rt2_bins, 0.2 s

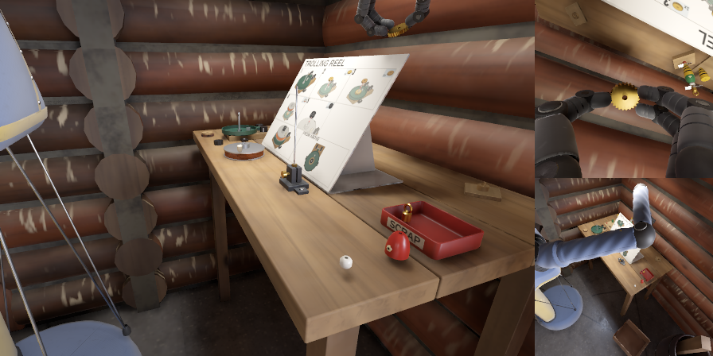R 966 -226 1165, 54 1 -84, -23 96 -14, 37, tips 0 -30 159, 15 29 160, -15 30 160. Base. Camera 404 -792 1083, 36 86 -36, 92 -38 0

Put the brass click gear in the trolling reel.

0 108 158 135 136 116 125 218 128 128 128 128 128 128 128 128 128 128 128 128
